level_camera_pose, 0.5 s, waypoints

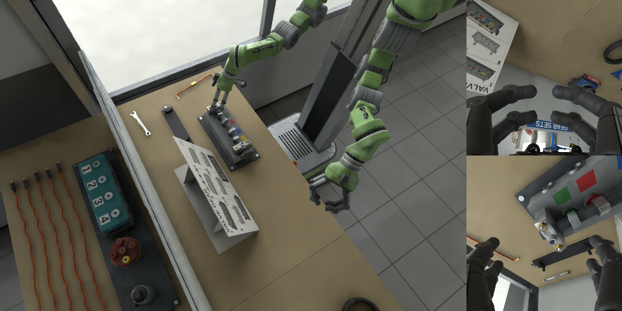R -45 959 794, -35 94 1, -2 0 -100, 123, tips 19 -69 148, 18 70 148, -18 70 147, -18 -70 147. L 295 791 241, -38 75 -55, 87 7 -49, 17, tips 19 17 131, 18 -17 131, -18 -16 130, -18 17 131. Base. Camera 1119, 3 89 46, 100 -3 0
R489740448465594501498500400123t500500500i500500500m500500500r500500500 L574698310462575445587507451017t500500500i500500500m500500500r500500500 B500500500

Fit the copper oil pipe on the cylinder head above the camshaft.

R491739445468595500489496401108t500510499i500492499m500492500r500509500 L574698310462575445587507451018
